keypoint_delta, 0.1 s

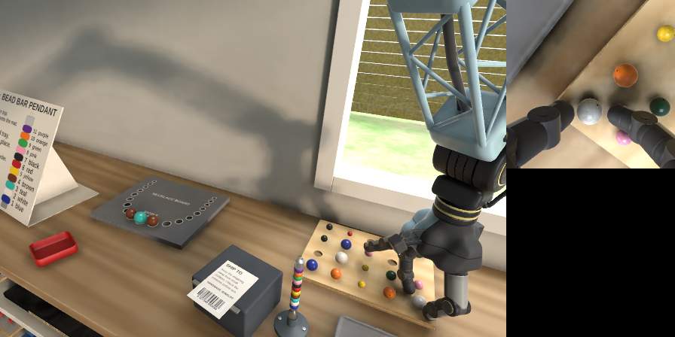R 316 441 395, 0 100 1, -22 -1 98, 31, tips 0 -28 176, 30 124 157, 0 27 178, -30 125 157. Camera 480, 2 44 90, 100 -3 0

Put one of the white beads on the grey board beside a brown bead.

R500502500498500510502500491t500506500i500499500m500495500r500501499
